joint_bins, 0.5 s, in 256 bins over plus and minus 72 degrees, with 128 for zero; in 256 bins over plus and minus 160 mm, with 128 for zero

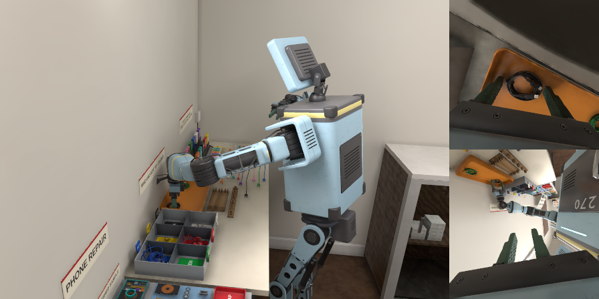R joints 84 79 -72 117 -17 59 -85, 345 -203 353, -10 98 -20, -99 -12 -9, 31. L joints 75 53 -82 81 -106 75 -104, 499 395 16, 4 4 -100, 73 -69 0, 83. Torso joints 507. Base. Camera -604 1449 872, 57 -74 -35, -78 -62 3

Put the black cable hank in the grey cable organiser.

128 128 128 128 128 128 128 71 128 128 128 128 128 128 128 153 128 128 128 128
